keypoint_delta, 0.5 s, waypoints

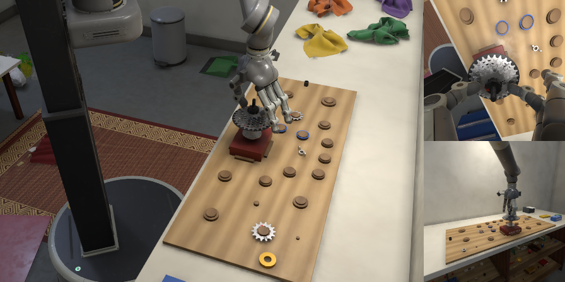R 117 770 1080, 0 100 -1, 73 0 -68, 51, tips 0 -39 163, 30 101 173, 0 36 165, -30 101 173. Base. Camera 924, 0 64 77, 100 1 0

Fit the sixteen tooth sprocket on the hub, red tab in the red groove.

R500484500490499510510500492t500494506i500523484m500507507r500523484 B500500499
